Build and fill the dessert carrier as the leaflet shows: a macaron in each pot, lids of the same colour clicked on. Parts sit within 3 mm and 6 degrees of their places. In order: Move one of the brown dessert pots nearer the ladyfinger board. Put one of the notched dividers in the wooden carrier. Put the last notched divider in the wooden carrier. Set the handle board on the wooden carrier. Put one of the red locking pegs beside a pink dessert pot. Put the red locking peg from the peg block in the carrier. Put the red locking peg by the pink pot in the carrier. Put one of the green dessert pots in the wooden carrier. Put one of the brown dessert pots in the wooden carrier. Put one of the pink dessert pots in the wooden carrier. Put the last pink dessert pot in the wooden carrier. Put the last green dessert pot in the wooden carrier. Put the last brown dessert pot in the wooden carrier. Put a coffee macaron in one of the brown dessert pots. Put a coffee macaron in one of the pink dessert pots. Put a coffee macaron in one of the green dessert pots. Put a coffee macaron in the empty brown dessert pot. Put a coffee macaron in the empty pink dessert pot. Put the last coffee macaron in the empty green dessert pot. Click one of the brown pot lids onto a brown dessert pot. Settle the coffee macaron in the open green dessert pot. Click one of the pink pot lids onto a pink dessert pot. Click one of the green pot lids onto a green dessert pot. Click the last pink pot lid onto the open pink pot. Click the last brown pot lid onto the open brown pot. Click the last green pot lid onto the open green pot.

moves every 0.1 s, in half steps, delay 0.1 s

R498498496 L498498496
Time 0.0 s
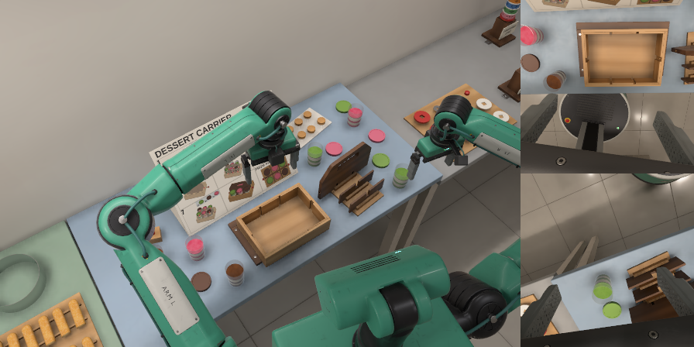C553 R610761448499600501407500463110e686722396 L502738428499600499593501537110e433695368

B502497502
B508488507
B516475514
B523464521
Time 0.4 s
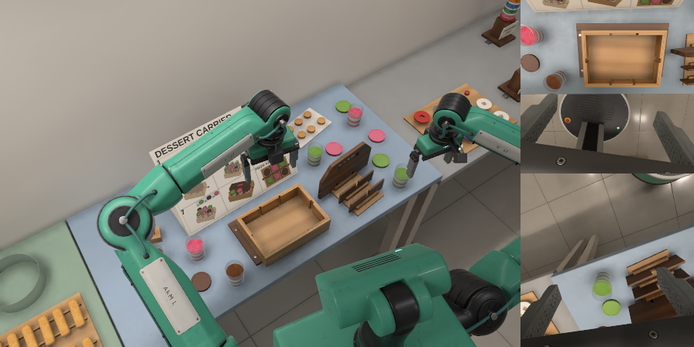C553 R610761453500600501408500461110e688721404 L502737431500600500592500539110e435695370

B528456526
B532451529
B534449531
B533451530
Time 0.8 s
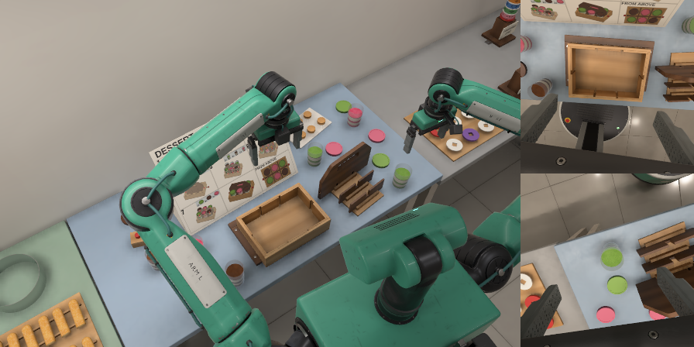C553 R611762482499600500412499452110e692722435 L506738450499600499588501548110e443695380

B529455527
B525462523
B518473517
B510484510
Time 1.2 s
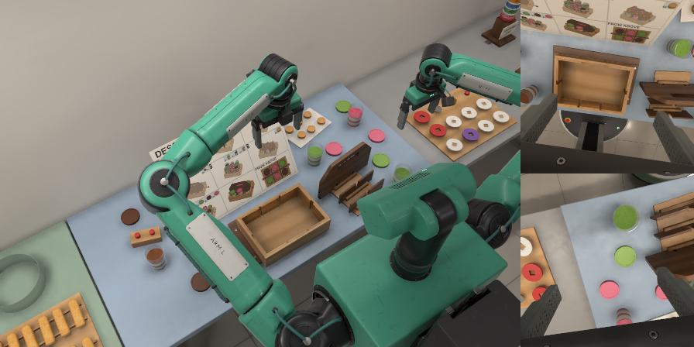C553 R610762499499600500415499447110e694721460 L507738461499600499585501553110e449695388

R497494493
hold
hold
hold
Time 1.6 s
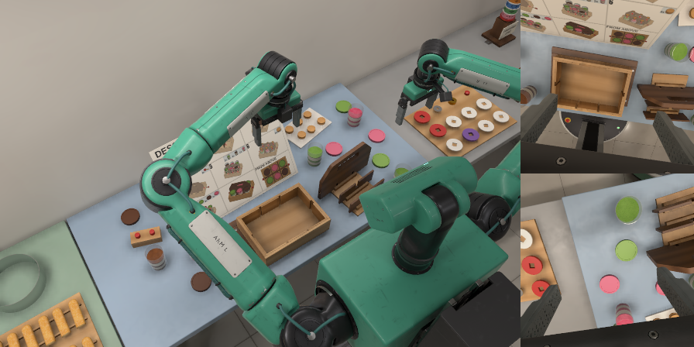C553 R609761499499600501416500446110e694721463 L506738460499600499584501554110e449695389

hold
L493510483500494500464
L484524461503486501500
R497494493 L472540442503474501500
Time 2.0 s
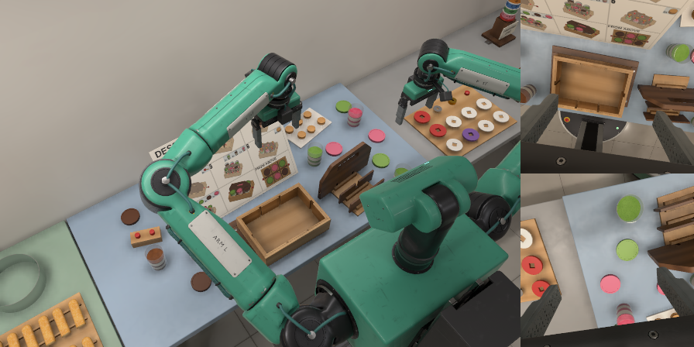C553 R610762500499600500415499447110e694722463 L505741458499600500582501558086e446696386

L467554429503462501500
L461564421503450503500
L459568415503442503500e452512431
L461566415502438504500e459508431
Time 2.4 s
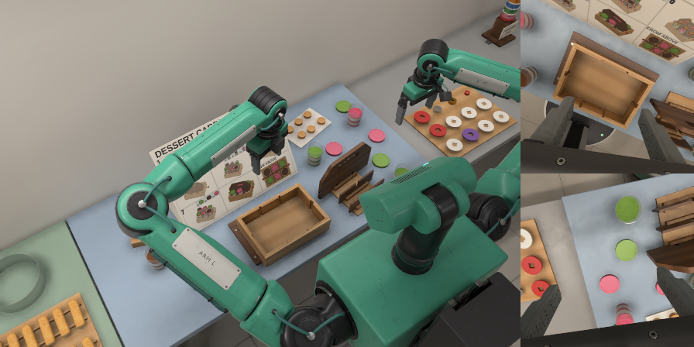C553 R609761500499600500415499447110e694721463 L497754442497600502557500582074e436699373

L461564416502436504500
L463560420502436506500
L463560420500434506500
L462560418500436504500
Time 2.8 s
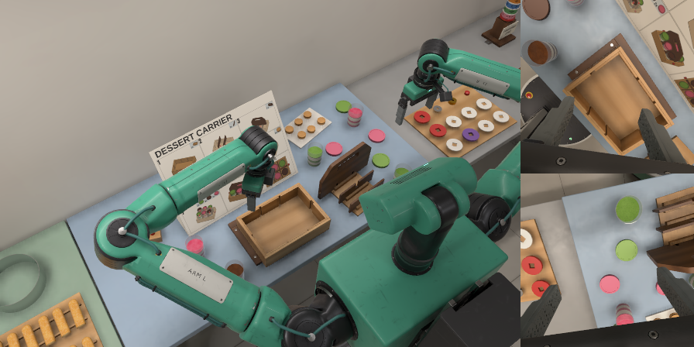C553 R609761500499600500415499447110e694722463 L489768424492600501512500599074e428702359

L462564418500436504500e473520440
L458568413500436504500e477524438
L458568413498440505500
L462566418498450505500
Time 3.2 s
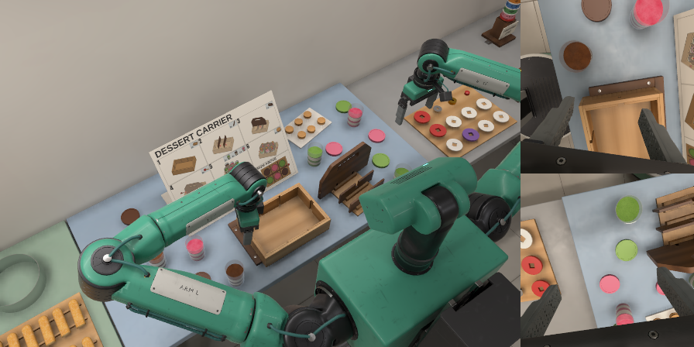C553 R609761500499600500415499447110e694721463 L481782406489599496466500594074e422707345

L468562427498460505500
L477550444499472503500
L486536465498484501500
L493520483
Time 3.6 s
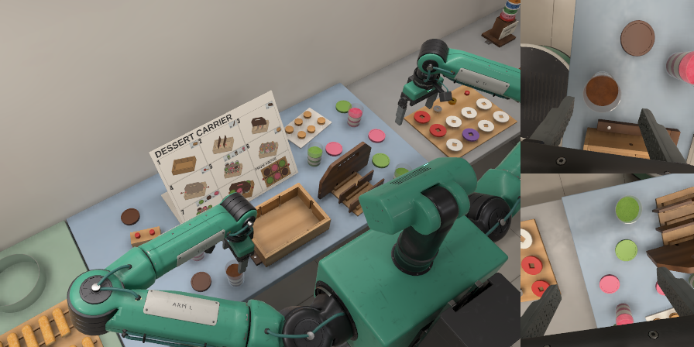C553 R609761500499600500415500447110e694721463 L475794395489599492446500584074e419715335

hold
hold
hold
hold
hold
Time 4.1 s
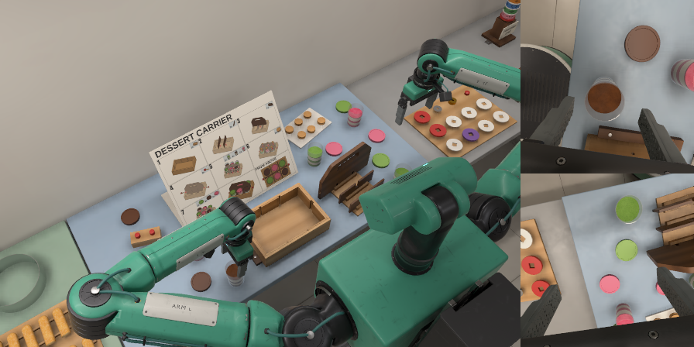C553 R609761500499600500415500447110e694721463 L475794394488599492446501584074e419715335

L498498496
hold
L500498496
hold
hold
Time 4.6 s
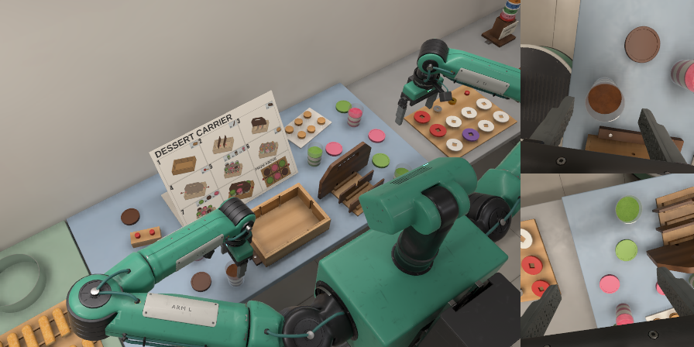C553 R609761500499600500415500447110e694721463 L475794394488599492446501584074e419715334

hold
L501512497
L504526498e499506513
L504538498503500501500e501510519
L504540498
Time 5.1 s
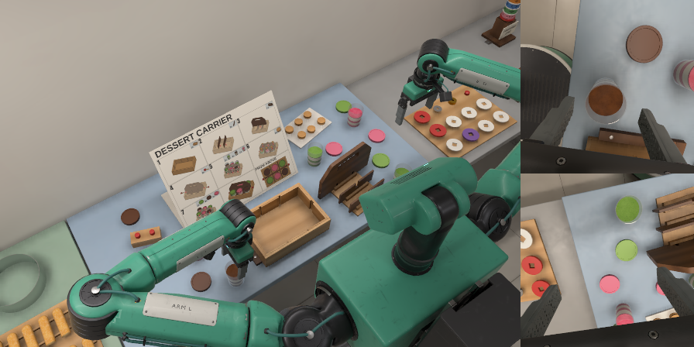C553 R609761500499600500415500447110e694722463 L475798394488599492446501584074e419717336

L501536497
L499524498500500500500
L498512496
hold
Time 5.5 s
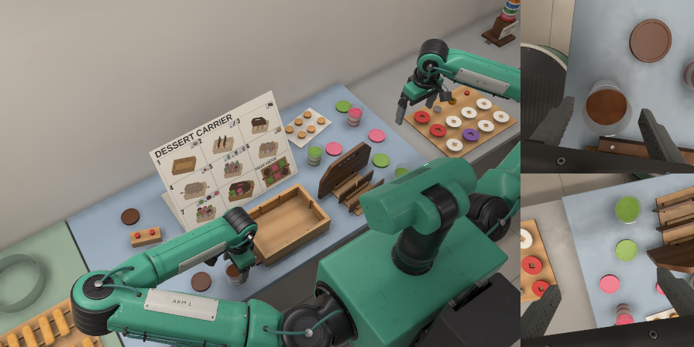C553 R609761500499600500415500447110e694722463 L476805394488599492446500584074e418720338

L501500497
hold
L499498498500500500475
L499498498
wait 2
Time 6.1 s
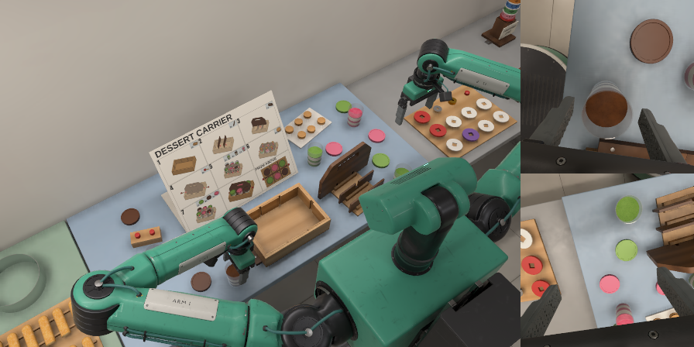C553 R609761500499600500415500447110e694722463 L476805394488599492446500584074e418720338

hold
hold
hold
hold
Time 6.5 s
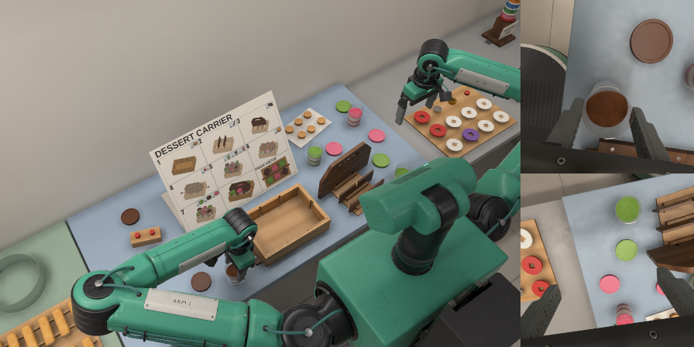C553 R609761500499600500415500447110e694722463 L476805394488599492446500584053e418720338

L499496498
L496480495500500500495
L487460490
L464454476
L438458459
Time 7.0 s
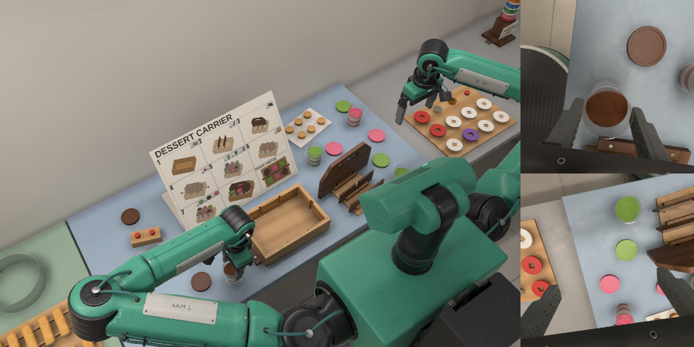C553 R609761500499600500415499447110e694722463 L472799392488599492446500584053e418718330

L410470444e506520361
L394482436e515540353
L390494433e525556360
L390504433e533560374
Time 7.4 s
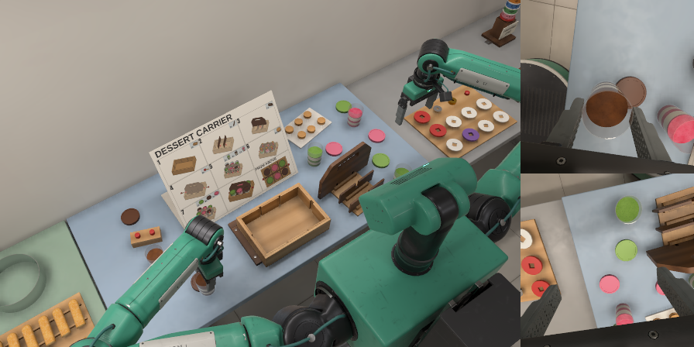C553 R609761500499600500415499447110e694721463 L448795377489599493446500584053e421727299

L404518440
L423526454
L452536472
L479538487
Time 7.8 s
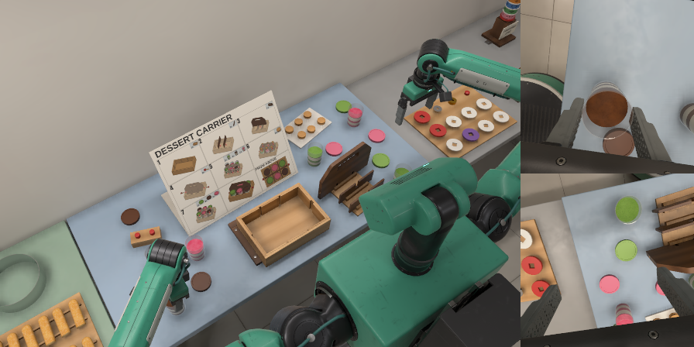C553 R609761500499600500415500447110e694721463 L435800369489599492446500584053e427736282

L493532494
L499520498
L501510497
hold
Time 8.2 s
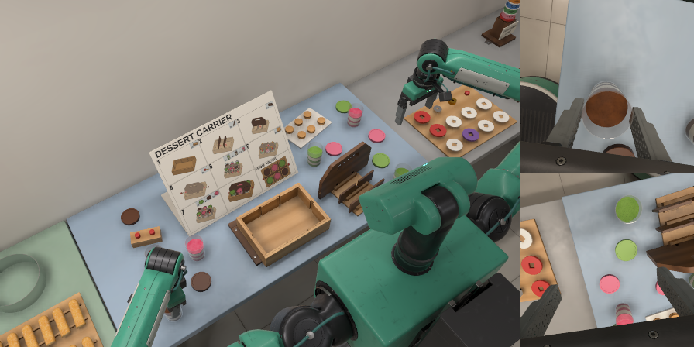C553 R609761500499600500415500447110e694721463 L434805369488599492446500584053e427736282

hold
hold
L500500500500500500510
L500500500500500500508
hold
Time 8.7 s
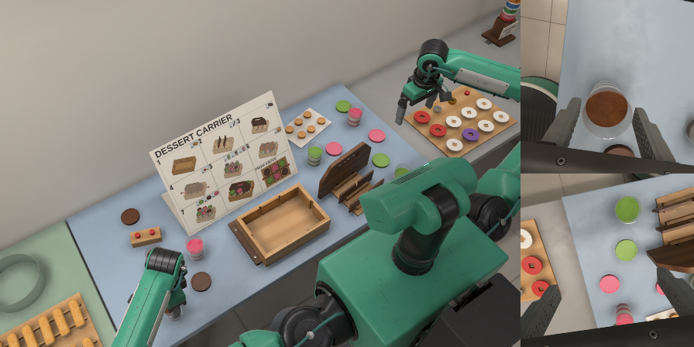C553 R609761500499600500415500447110e694721463 L434805369488599492446500584061e427736282

hold
L501488497
L501468497
L510460503
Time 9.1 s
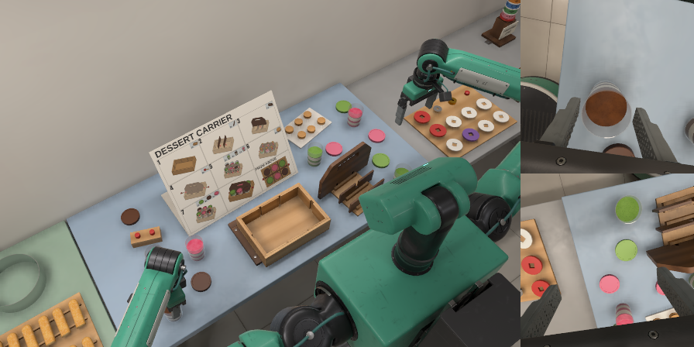C553 R609761500499600500415500447110e694721463 L434803369488599492446500584061e427736282

L524464512500502500500
L546474527500512500500
L570482545500524500500
L589490559502538499500
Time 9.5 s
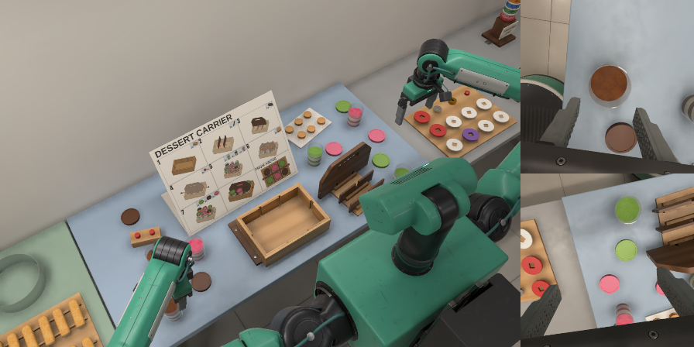C553 R609761500499600500415500447110e694721463 L443797375487599493454500589061e424732290

L602496564501550497500e468454611
L607498566501556497500e473448628
L605498567501562497500
L605498565500566496500
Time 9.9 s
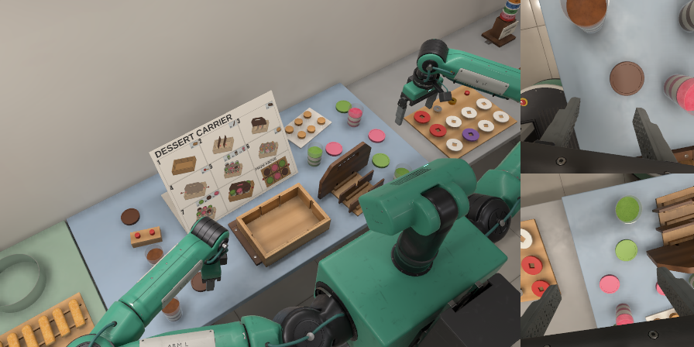C553 R609761500499600500415500447110e694722463 L465796389487599499493500600061e418722316

L600500560500568494500
L595500558500568496500e511474632
L593500557500566496500e521476630
L590500556498566496500e524484622
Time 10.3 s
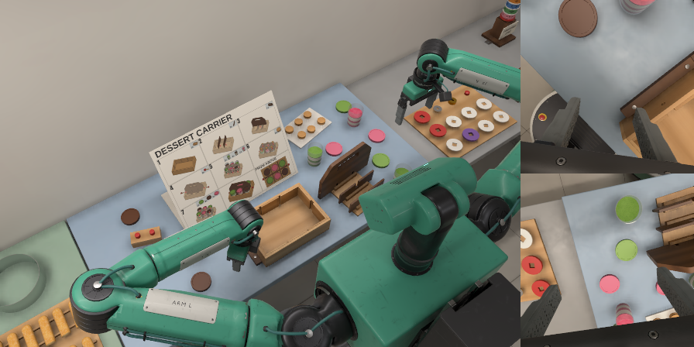C553 R609761500499600500415500447110e694721463 L488796404491600504547501588061e420716345

L587500555498568496500e532490614
L587498553498568496500e539492610
L586498551498566496500e539496601
L585498549498566496500e546500596
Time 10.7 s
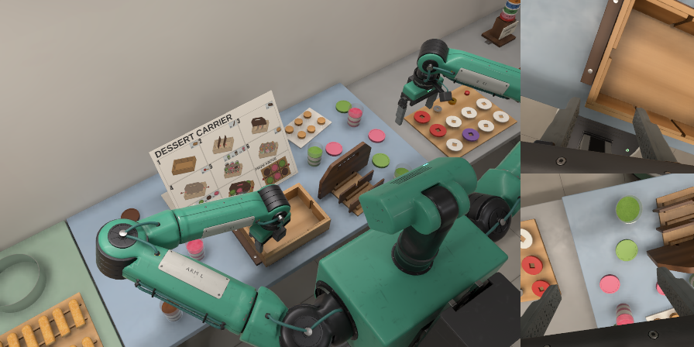C553 R609761500499600500415500447110e694721463 L504796414495600505580501560061e428714370

L583500550499566498500e551504593
L583500550499566498500e556506589
L588500550497568499500e560508588
L589498552497568499500e567510585
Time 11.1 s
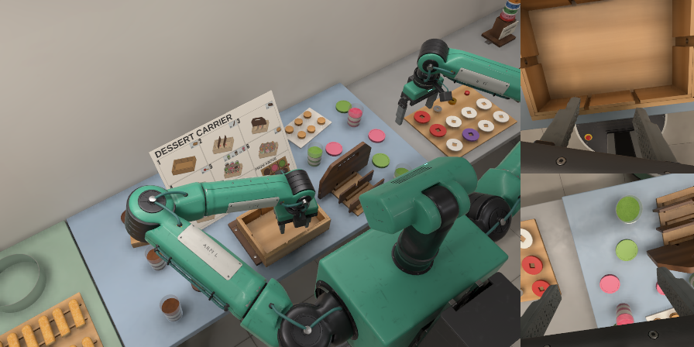C553 R609761500499600500415500447110e694721463 L522797426499600504599501513061e441715390

L589498552497566499500e571512579
L594498554497566499500e577512577
L597498557497566499500
L600498560500566500500
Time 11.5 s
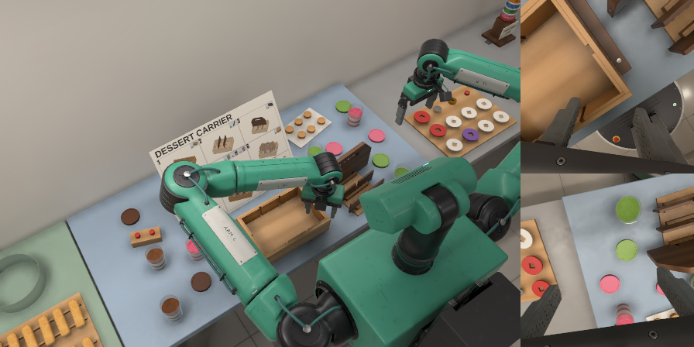C553 R609761500499600500415500447110e694721463 L543796438501600501593500464061e458717407

L602500560500562500500
L602502560500554500500
L595504558499546503500
L578506548501534502500
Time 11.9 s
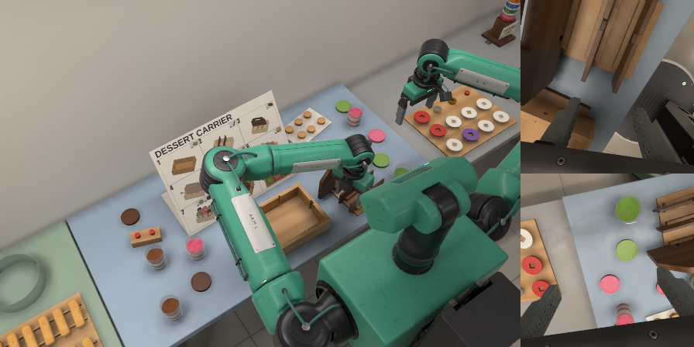C553 R610761500499600500415500447110e694721463 L567797453500600499569500427061e479722420

L554510532502522499500
L529510518502512499500
L509504507
hold
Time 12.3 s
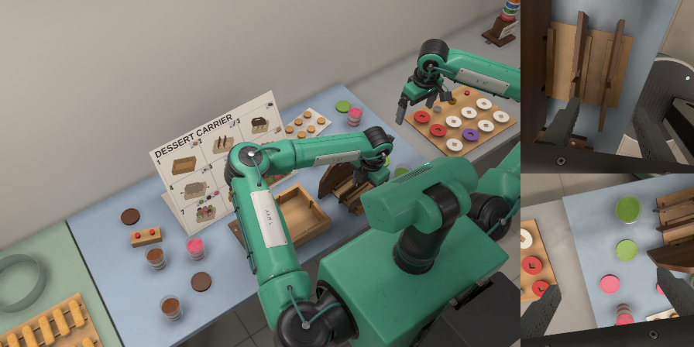C553 R609761500499600500415500447110e694721463 L572799457500600499563500422061e488725423

hold
hold
L499498498500498500465
hold
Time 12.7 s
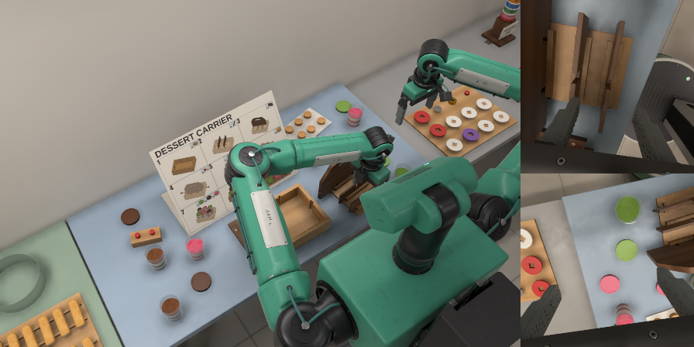C553 R609761500499600500415499447110e694721463 L572799457500600500564500423060e488725423

hold
hold
L498502496
L497516497
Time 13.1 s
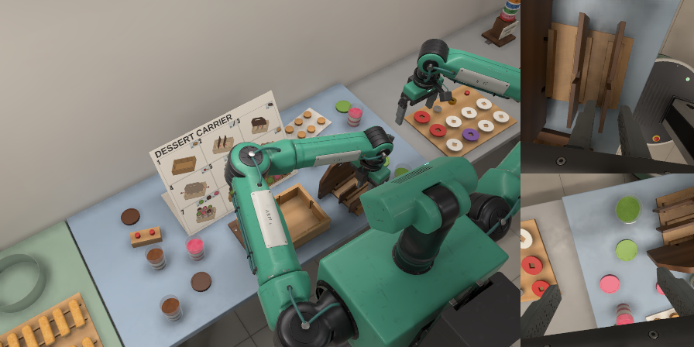C553 R610761500499600500415499447110e694721463 L572799457500600500564500423026e488725423

L497534499501502502500e508510503
L497550499e509524505
L499556498e509530505
L499548498e506528504
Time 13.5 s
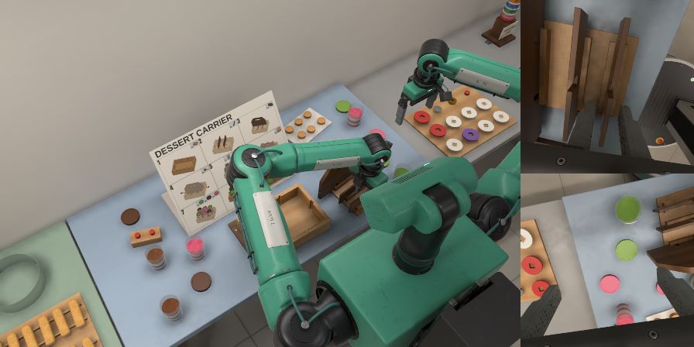C553 R610761500499600500415499447110e694722463 L572809457499600500563500422026e489729424

L499534498
hold
L500504496
hold
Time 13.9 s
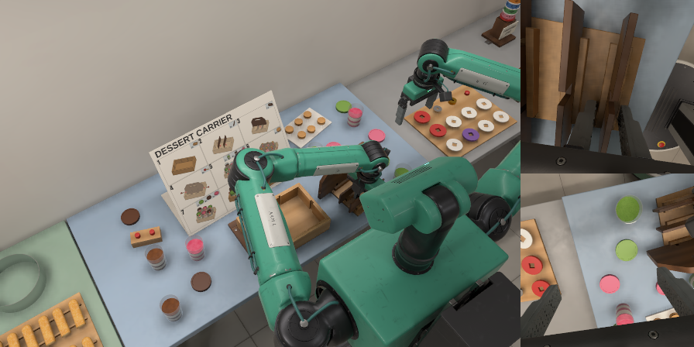C553 R609761500499600500415499447110e694721463 L572814457499600500563501422026e490732424

hold
R499498498500500500460 L499498498500500500474
R499498498500500500460
R500498496500500500460
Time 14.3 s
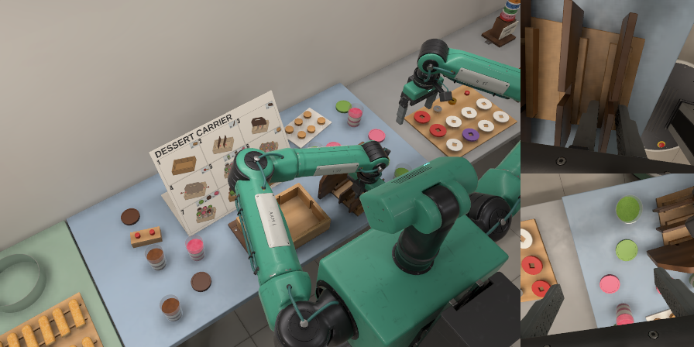C553 R609761500499600500415499447082e694721463 L572814457499600500563500422005e490732424

R500496496500500500460
R498496496500500500470
hold
R499498498 L499496498
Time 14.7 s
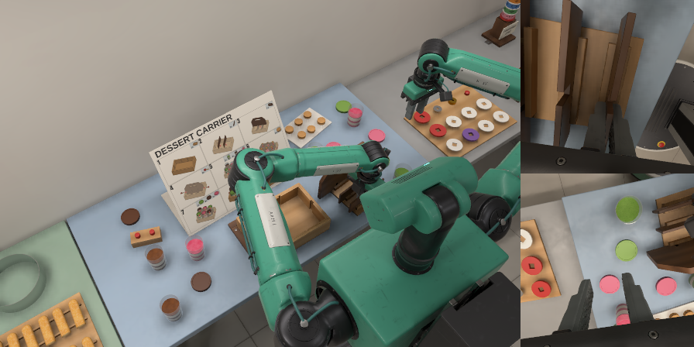C553 R609761500499600500415499447034e694721463 L572814457499600500563500422005e490732424

L499482498
L498466496
L500448496
R496498495502502499500 L498432496
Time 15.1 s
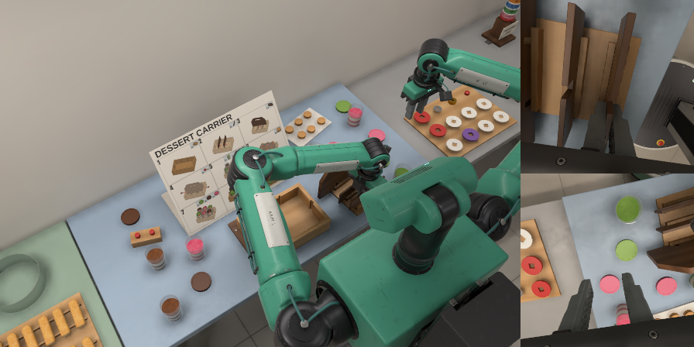C553 R609761500499600500415499447034e694721463 L572808457499600500563501422005e489729424

R482502488502508499500 L498410496500498500500
R465506482500518500500 L493392494500492500500
R444508475500534500500 L479390487500480500500
R431510470500546500500e456456529 L464398480499468498500
